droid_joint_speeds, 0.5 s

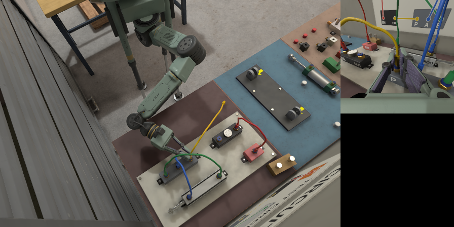R joints -24 115 109 101 144 101 -115, 890 -50 95, 79 60 -14, 60 -80 1, 10. Torso joints 542. Base. Camera 1121 -121 960, -44 7 -90, 33 94 -9

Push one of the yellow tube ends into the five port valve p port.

[0.01, -0.04, 0.02, -0.01, 0.01, 0.00, -0.02, 1.00, 0.000, 0.000, 0.000, 0.000]
